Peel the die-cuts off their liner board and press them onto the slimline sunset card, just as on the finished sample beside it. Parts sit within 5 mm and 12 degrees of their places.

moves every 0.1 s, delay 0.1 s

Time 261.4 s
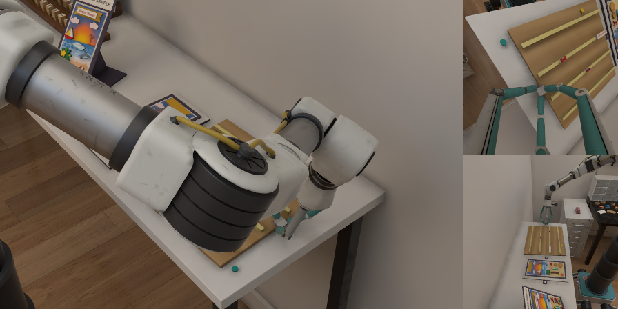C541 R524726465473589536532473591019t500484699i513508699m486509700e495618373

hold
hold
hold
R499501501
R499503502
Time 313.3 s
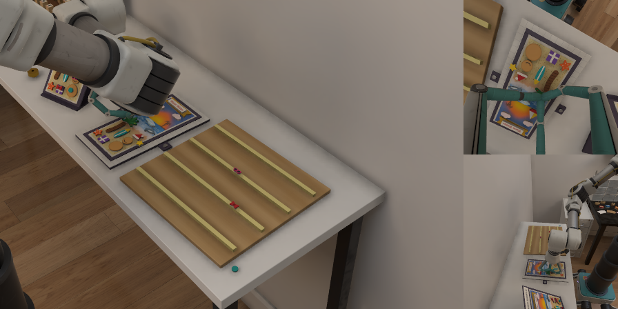C541 R442730547508600500441505580000t500495669i505504669m494503668e464643461

hold
Ri496497497m504498498
Rt500500498i500499498m501500499
Rt500494499i505502499m496503499
Rt500492499i507503499m494504500
Rt500493500i506503500
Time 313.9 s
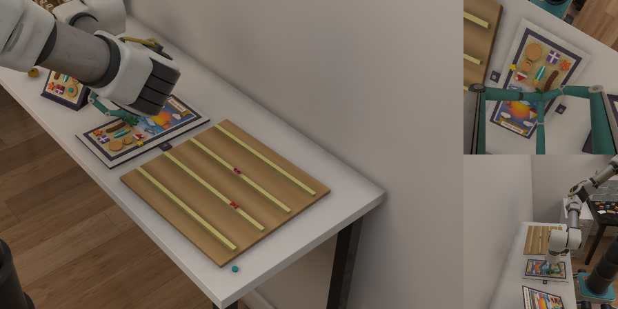C541 R442730547508600501440504580004t500491667i507504667m493504667e465643461

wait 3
Rm499500500
hold
hold
R507499483501503504500
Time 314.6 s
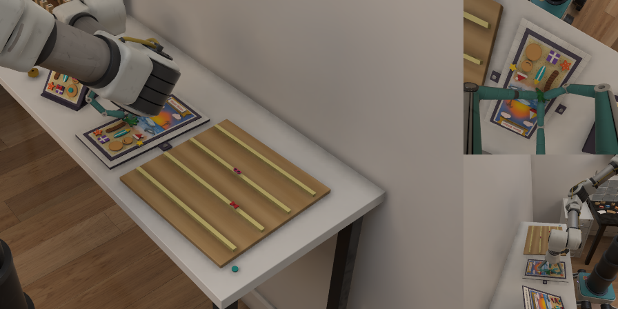C541 R442730547508600501440504580015t500486667i512507667m488507668e464643461

R516499465503506508500
R524500449504509511500
R525499446505509512500
R518499459504507509500
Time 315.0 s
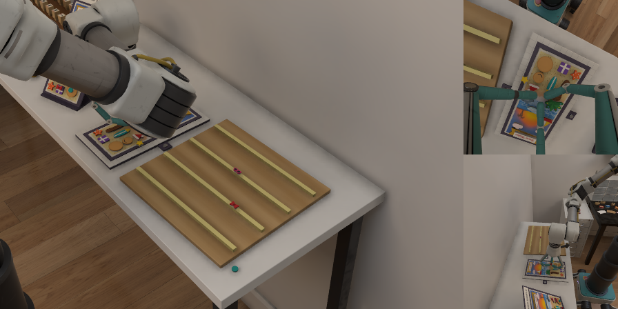C541 R447731534499600504447496585015t500486667i512507667m488507668e474646444

hold
hold
hold
hold
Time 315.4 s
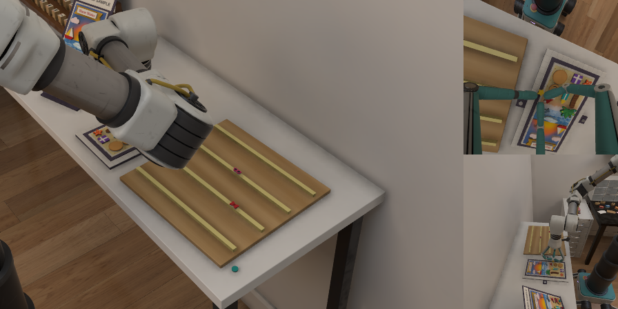C541 R450731529494600507450491586015t500486667i512507667m488507668e477647436

hold
R499507502499500499500
R499514503
R499516503
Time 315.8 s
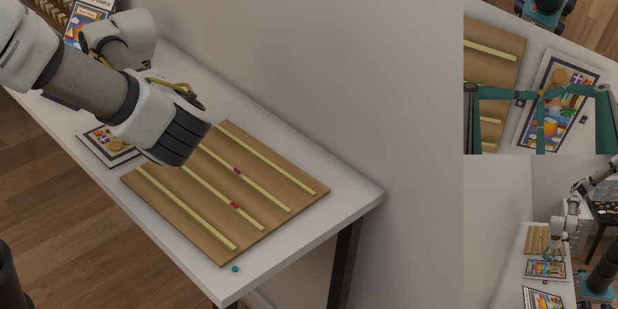C541 R450732529495600506450492586015t500486667i512507667m488507668e476647437

R499513502
R499508501
hold
hold
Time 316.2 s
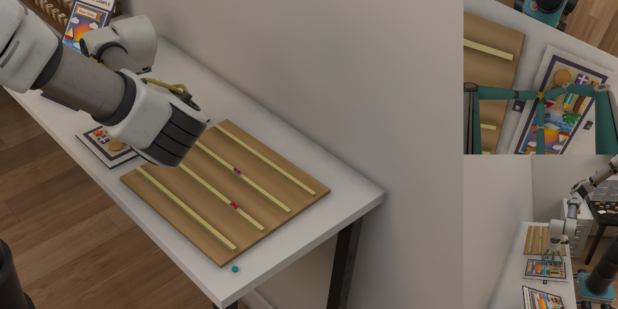C541 R450736530495600506450493586015t500486667i512507667m488507668e475648438

R498500500
Rt500503500i498499500m503499500
Rt500505500i496498500m505498500
R499500500
Rt500501500i500500501m504497500
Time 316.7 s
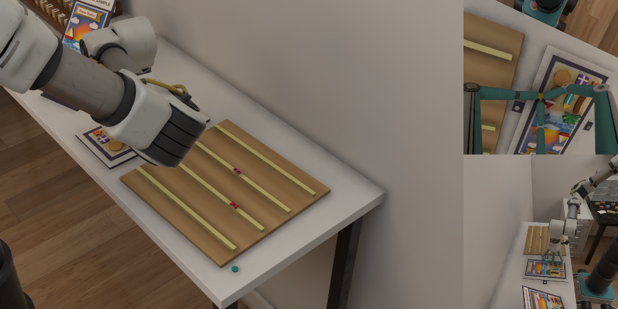C541 R450736530495600506450492586009t500489668i510506667m491505668e475648438

Rt500501499i498499499m502499499
Rt500504497i495497497m505497497
Rm504498497
Ri494497497
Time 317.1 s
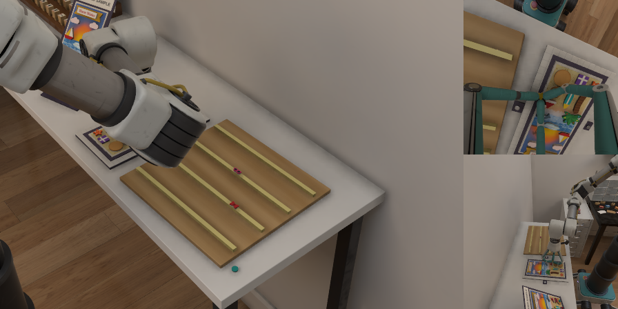C541 R450736530495600506450492586007t500490666i510506667m492504667e475648438

Ri494496496m505498497
Rt500504499i493495496
Rt500505498i492495495m506497496
hold
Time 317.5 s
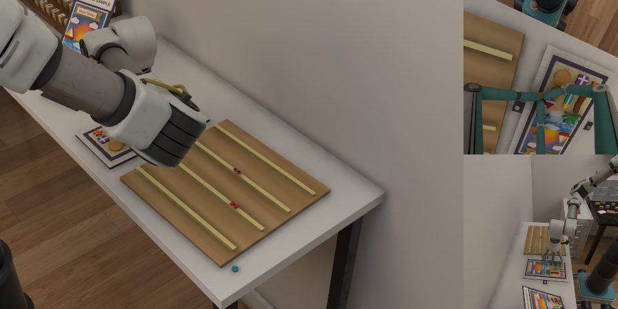C541 R450736530495600506450492586007t500491666i509506667m492504667e475648438

Rt500506498i491493495m508496496
R499499500
R499498500
R499495500
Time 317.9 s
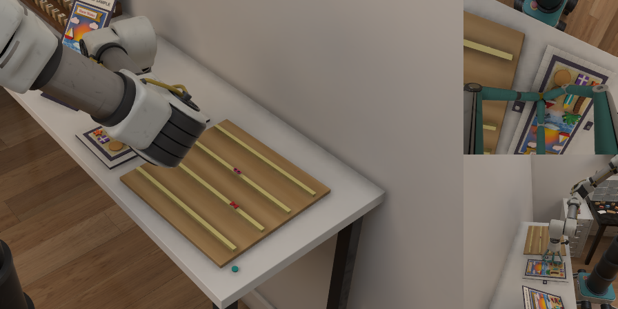C541 R450736530495600506450493586007t500491667i509506668m492504667e475648438

R499492500
R495489511500505500500
R489487529499514500500
R482488548499523501500e475498544
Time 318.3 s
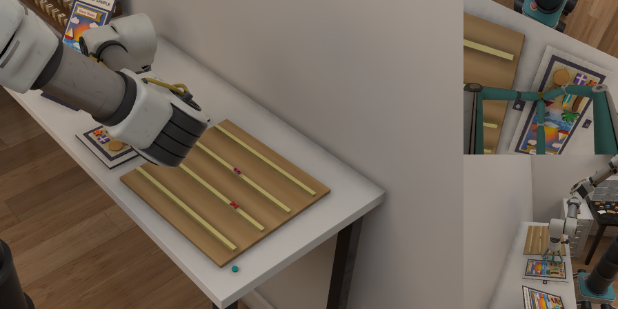C541 R449734531495600506452492587007t500490668i509506668m493504667e474648440

R478491560499528501500
R481494552499525500500
R487497534t500506496i491493493m507497495
hold
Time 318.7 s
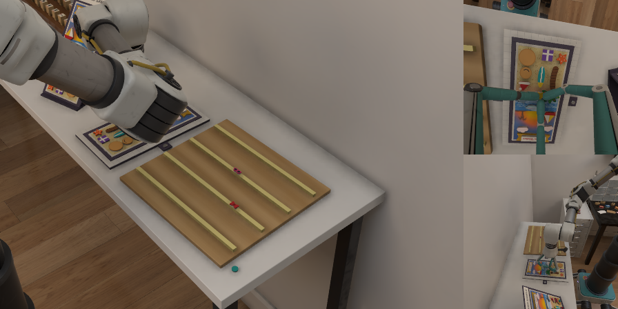C541 R444731548495600505478494597007t500490668i509506668m493504667e464647456

hold
R499499500
Rt500504498i494494496m505499498
hold
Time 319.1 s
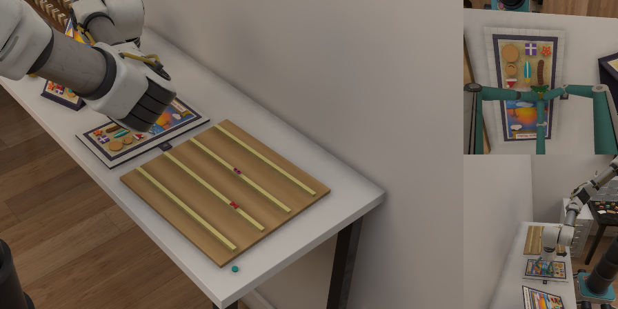C541 R443731550496600506481494598007t500490667i509506667m493504667e463647456

R499501500499499501500
R499504501497498501500i494495495
R500505502496497501500
R499506502496497501500
